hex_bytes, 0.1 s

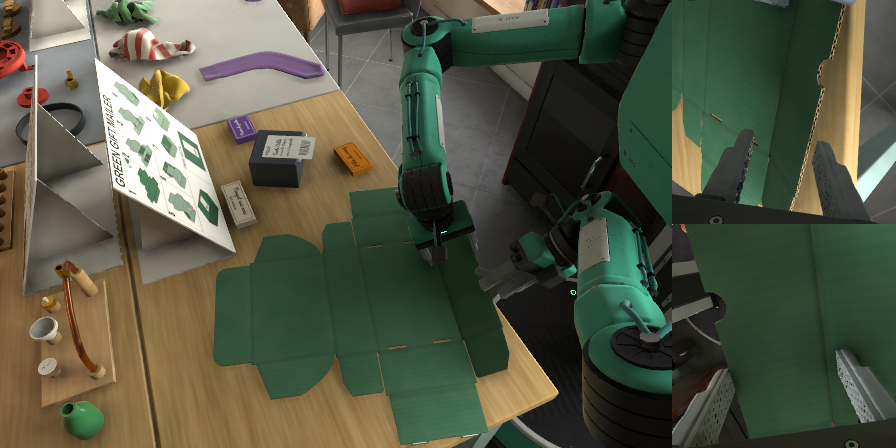R 205 768 562, 35 93 5, -93 36 -12, 80. L 263 728 453, -65 76 -8, 75 66 10, 46. Base. Camera 798, -2 77 64, 100 3 0

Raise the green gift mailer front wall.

8008077EE84D8027FF51A7FF7FB8648278097FB941800800800
